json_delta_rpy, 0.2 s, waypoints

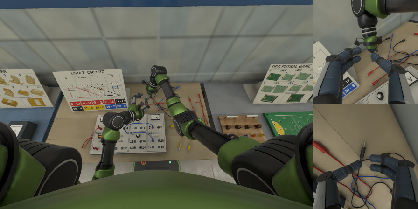R 597 38 48, 23 5 -97, 84 -52 17, 15, tips 0 -17 129, 12 16 131, -12 16 131. L 459 82 216, 92 -23 -33, -38 -78 -50, 23, tips 0 21 145, 12 -19 146, -12 -19 147. Base. Head 0 62. Camera 96 0 825, 47 0 -88, 0 -100 0

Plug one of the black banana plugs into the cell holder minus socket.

{"right": {"position": {"x": -3.1, "y": 3.3, "z": -9.2}, "rotation": {"roll": -3.0, "pitch": 13.2, "yaw": -14.8}, "grip": 0.13, "thumb": {"thumb_x": 0.0, "thumb_y": -0.4, "thumb_z": 0.1}, "index": {"index_x": 0.0, "index_y": 0.2, "index_z": 0.1}, "middle": {"middle_x": 0.0, "middle_y": 0.2, "middle_z": 0.1}}, "left": {"position": {"x": -0.3, "y": -0.3, "z": 0.2}, "rotation": {"roll": -0.2, "pitch": 0.1, "yaw": -0.1}, "thumb": {"thumb_x": 0.0, "thumb_y": 0.2, "thumb_z": 0.1}, "index": {"index_x": 0.0, "index_y": -0.2, "index_z": 0.0}, "middle": {"middle_x": 0.0, "middle_y": 0.1, "middle_z": -0.4}}, "base": {"forward": 0.3, "left": -0.6, "turn_left": 0.0}}
